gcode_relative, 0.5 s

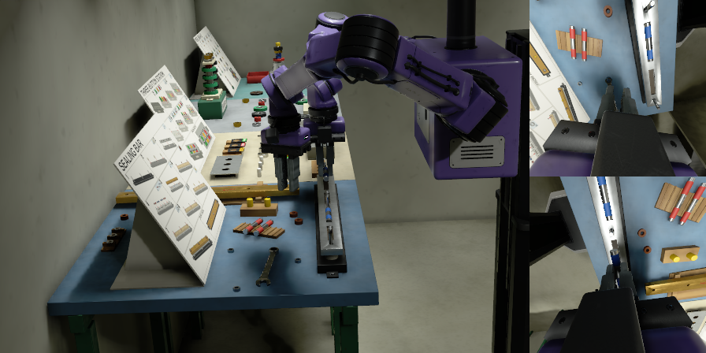R 350 -50 121, 0 0 -100, 100 2 0, 11. L 430 120 147, 0 0 -100, -91 42 0, 16. Base. Camera 346 1603 655, 9 -95 -31, -100 -7 -6

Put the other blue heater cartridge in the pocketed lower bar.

T1 G91 G1 X-0.9 Y-0.5 Z-29.4 A0.0 B0.2 C-0.3 S8.7
